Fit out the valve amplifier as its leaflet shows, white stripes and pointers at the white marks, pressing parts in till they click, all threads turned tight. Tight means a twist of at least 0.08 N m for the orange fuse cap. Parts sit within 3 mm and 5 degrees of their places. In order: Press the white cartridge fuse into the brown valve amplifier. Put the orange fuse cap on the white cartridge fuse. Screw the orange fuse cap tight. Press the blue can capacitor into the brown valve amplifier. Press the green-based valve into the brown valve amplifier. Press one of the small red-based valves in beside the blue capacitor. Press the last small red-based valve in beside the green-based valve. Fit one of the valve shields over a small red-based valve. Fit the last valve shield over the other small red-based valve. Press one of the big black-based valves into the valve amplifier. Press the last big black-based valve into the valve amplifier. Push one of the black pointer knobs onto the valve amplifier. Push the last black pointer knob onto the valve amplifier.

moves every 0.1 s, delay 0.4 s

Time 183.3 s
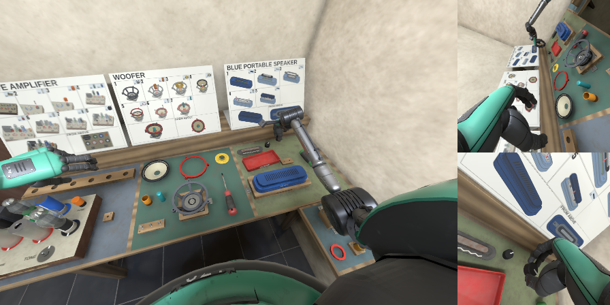C547 R565626391522598500497501600019t515532623i524565625m505566624r490542557l478541551e575590287 L397588314494584554415524453060t515491625i523416625m507416625r490460566l479462559e393578202 E486546

R477495472499481501500
R478494472499481500500e515499487
R478494472499481500500
R478494472499481501500
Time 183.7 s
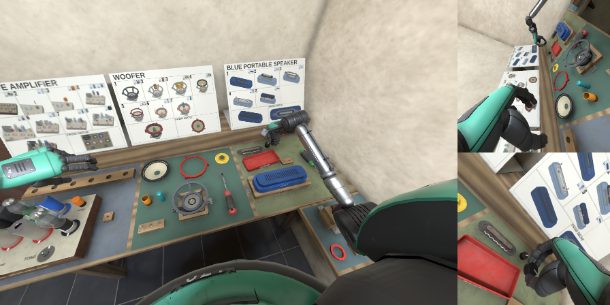C547 R556623380520598505470501595019t515532623i524565625m505566624r490542556l478542551e581593278 L397588314494584554415524453060t515491625i523416625m507416625r490460566l479462559e393578202 E486546

R478494472499480501500
R478493472499480501500
R478493473499481501500
R478494473499481501500
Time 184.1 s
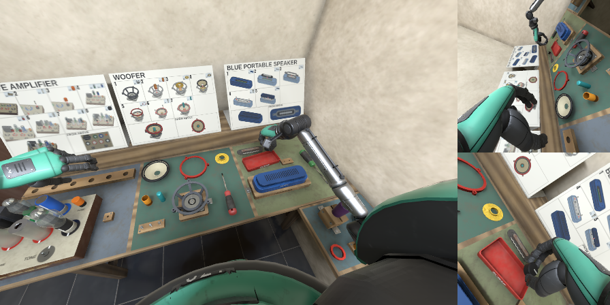C547 R546620368519598510445502583019t515532623i524565625m505566624r490542556l478542551e587593272 L397588314494584554415524453060t515491625i523416625m507416625r490460566l479462559e393578202 E486546

R477494473499481501500
R478493473499481500500
R478493473499481500500
R478493472499481501500
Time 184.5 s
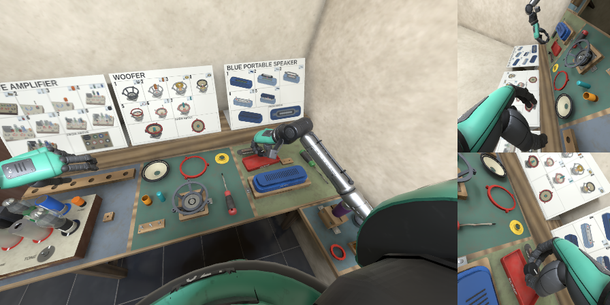C547 R537617357514598514424502565019t515532623i524565625m505566624r490542556l478542551e591593268 L397588314494584554415524453060t515491625i523416625m507416625r490460566l479462559e393578202 E486546

R478493472499481501500
R478493473499481500500
R478494473499481500500
R478493473499480501500e495502505
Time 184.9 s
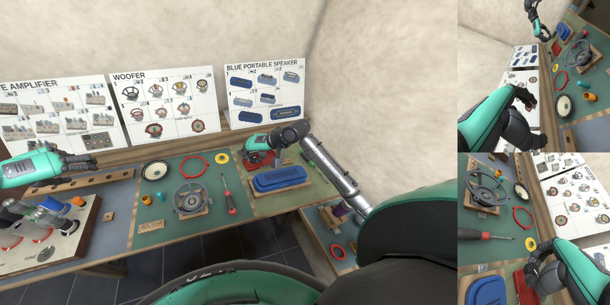C547 R527615345510598517409502542019t515532623i524565625m505566624r490542556l478542551e594591267 L397588314494584554415524453060t515491625i523416625m507416625r490460566l479462559e393578202 E486546

R478494473499480501500
R477494473499481501500
R478494473499481500500
R478495473499481500500
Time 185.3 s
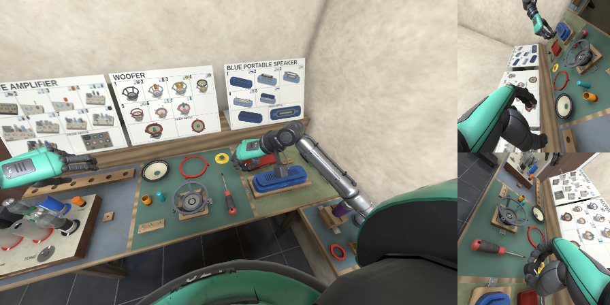C547 R518612334505598518401502515019t515532623i524565625m505566624r490542556l478542551e594591268 L397588314494584554415524453060t515491625i523416625m507416625r490460566l479462559e393578202 E486546

R478496473499481500500
R478496473499481501500
R479496474499482501500
R481496476500484500500
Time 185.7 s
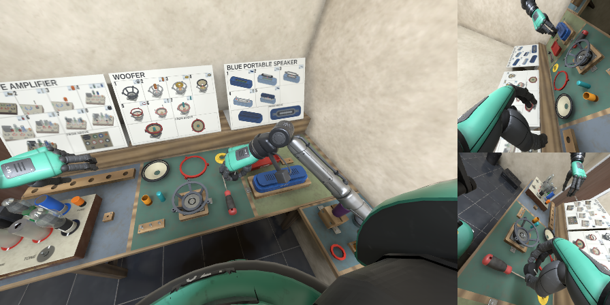C547 R508609323500598517401502487019t515532623i524565625m505566624r490542556l478542551e592591271 L397588314494584554415524453060t515491625i523416625m507416625r490460566l479462559e393578202 E486546

R484497480500486500500
R487498484499489501500
R491499489499492501500
R494499493499495500500
